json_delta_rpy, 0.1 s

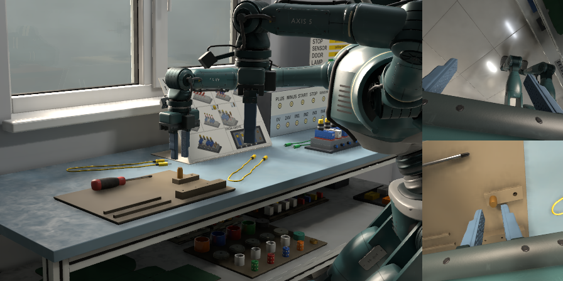R 548 -126 91, 0 0 -100, -63 -78 1, 28. L 348 370 259, 0 0 -100, 0 -100 0, 110. Base. Camera 330 1498 475, 8 -98 -21, -100 -8 1

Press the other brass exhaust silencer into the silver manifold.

{"right": {"position": {"x": -0.7, "y": -0.1, "z": -1.6}}}
